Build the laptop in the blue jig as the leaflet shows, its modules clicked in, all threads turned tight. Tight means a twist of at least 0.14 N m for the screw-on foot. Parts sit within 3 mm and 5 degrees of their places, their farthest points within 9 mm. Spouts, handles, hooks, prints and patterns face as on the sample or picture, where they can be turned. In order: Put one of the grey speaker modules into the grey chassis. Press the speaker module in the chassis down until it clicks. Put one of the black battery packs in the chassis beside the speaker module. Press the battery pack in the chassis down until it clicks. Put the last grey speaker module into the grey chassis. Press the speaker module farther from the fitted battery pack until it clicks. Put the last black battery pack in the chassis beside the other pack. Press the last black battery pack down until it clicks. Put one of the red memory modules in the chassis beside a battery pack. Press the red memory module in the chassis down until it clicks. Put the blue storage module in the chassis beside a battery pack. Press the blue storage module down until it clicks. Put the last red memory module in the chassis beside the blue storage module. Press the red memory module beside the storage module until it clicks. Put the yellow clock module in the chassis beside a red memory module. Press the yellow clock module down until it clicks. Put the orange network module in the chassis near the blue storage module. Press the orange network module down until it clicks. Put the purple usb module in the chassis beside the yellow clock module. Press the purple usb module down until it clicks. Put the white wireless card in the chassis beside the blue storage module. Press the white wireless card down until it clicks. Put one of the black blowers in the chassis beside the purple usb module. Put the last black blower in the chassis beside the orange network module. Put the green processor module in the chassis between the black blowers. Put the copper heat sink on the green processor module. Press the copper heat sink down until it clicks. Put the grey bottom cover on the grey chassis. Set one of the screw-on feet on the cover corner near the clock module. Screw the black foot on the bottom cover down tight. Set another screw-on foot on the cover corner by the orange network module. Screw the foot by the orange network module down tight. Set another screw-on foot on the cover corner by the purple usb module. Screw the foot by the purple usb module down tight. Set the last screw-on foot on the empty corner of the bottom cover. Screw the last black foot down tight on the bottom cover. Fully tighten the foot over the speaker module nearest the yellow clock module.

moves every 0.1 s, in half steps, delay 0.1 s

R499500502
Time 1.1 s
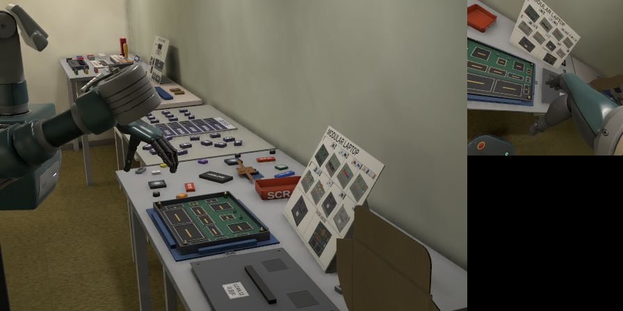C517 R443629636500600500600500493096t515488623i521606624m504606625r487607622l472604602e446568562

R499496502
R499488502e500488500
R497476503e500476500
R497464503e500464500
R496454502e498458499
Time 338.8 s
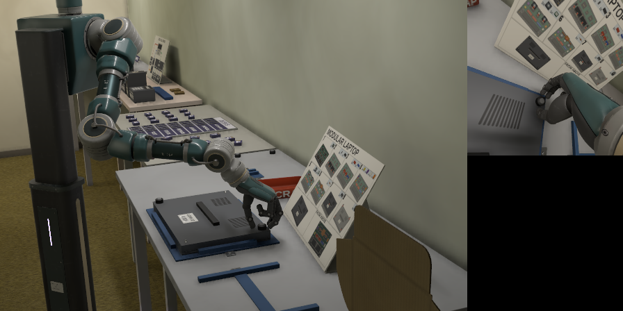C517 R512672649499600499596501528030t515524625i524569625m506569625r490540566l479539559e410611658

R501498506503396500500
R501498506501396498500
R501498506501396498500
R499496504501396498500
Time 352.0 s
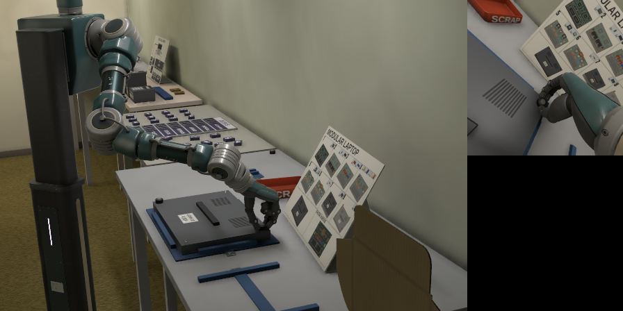C517 R512673650503600502589497546015t513531624i524562625m506561625r490542556l478542551e413609656

R497500503498520499500
R497498503499520502500
R497498503499518502500
R497500503500518500500t509513496m500494497r500501499
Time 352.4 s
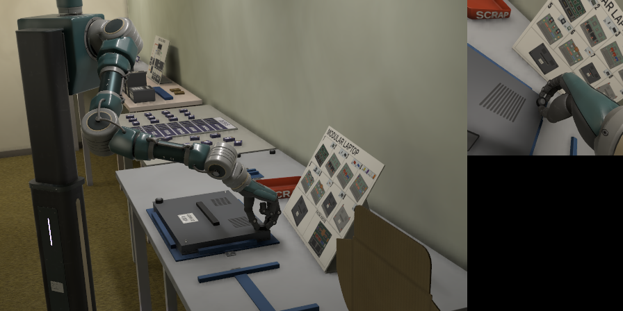C517 R512673650502600501594497534015t513531624i524562625m506560625r490542556l478542551e410609657

R497500503500520500500
R497500503500520500500
R497500503500518500500
R499498502500518500500t510514496i497491497m499493497
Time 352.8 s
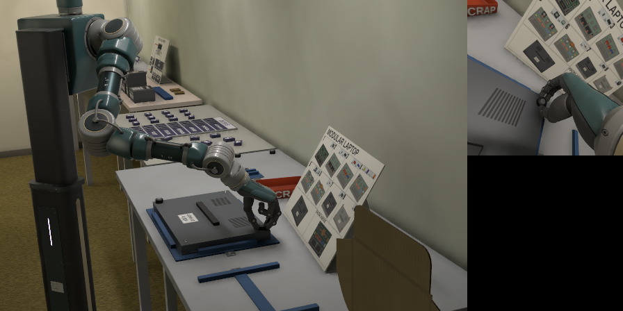C517 R512673650503600501597497522015t513531624i524562625m506561625r490543556l478542551e408610658

R499498502500520500500
R497500503499520502500t511515495m499492497
R499500504499520502500i498490497m500493497
R499498504500520500500t511516495
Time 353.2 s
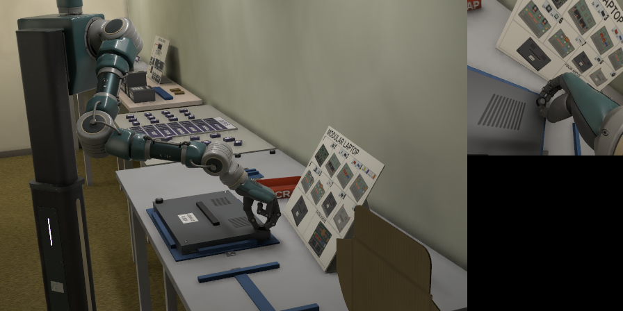C517 R512673650502600500600498510015t515531624i524562625m505560625r490543556l478542551e406611659

R499498504500520500500i498489496
R499500504500518500500t509517494m500493497
R499500504500518500500
R497500503498518499500
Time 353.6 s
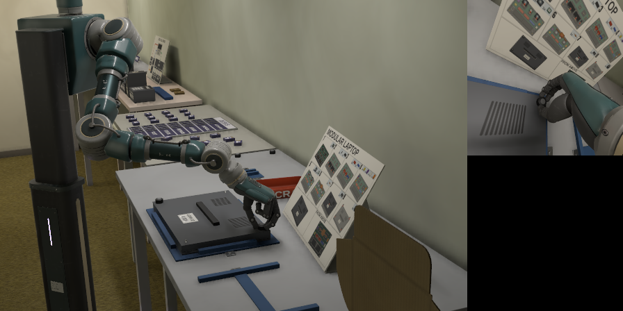C517 R512673650503600500600497497015t514531624i524562625m506560625r490543556l478542551e405614661

R497500503498528499500
R497500503499542502500t510519494i498489497m500491497
R499500504499544502500i498488496m500491496
R497500503499534502500t507519493
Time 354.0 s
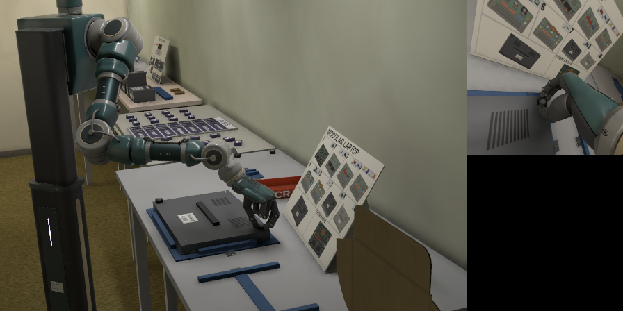C517 R512673650503600499596497474014t519532624i524561625m506561625r490543556l478542551e405620668

R497502500500524500500t504518494i498490497
R497502500500520500500t503515495i498492497
R497502503500520500500t500514496
R497502503499518502500t500514496i498494498
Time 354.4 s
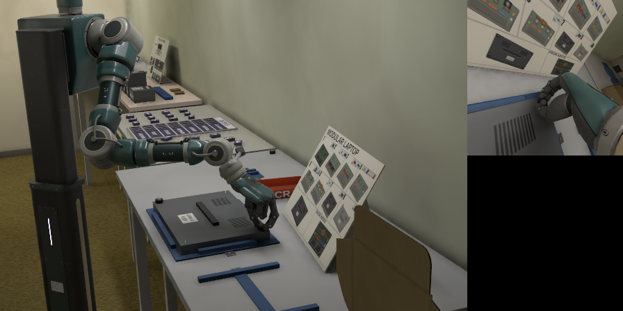C517 R512673650503600499591497459013t520532624i524559624m506562625r490543556l478542551e405624672

R497502503499526502500t500514496
R497502503499540502500
R497502503500544500500
R497504503500534500500i499496499
